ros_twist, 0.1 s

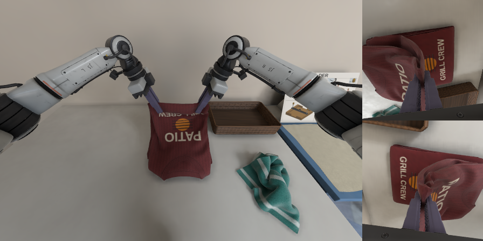R 589 -75 1009, 9 34 -94, -100 0 -9, 9. L 589 97 1009, 9 -34 -94, 100 0 10, 8. Base. Head 0 42. Camera 154 0 1332, 74 0 -67, 0 -100 0

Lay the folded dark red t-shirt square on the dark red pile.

right_twist: {linear: {x: 0.056, y: -0.005, z: -0.067}, angular: {x: 0.00, y: 0.00, z: 0.00}}
right_gripper: {position: 0.005}
left_twist: {linear: {x: 0.048, y: 0.000, z: -0.066}, angular: {x: 0.00, y: 0.00, z: 0.00}}
left_gripper: {position: 0.004}
cmd_vel: {linear: {x: 0.000, y: 0.000}, angular: {z: 0.00}}
head: {pan: 0.00, tilt: 0.00}
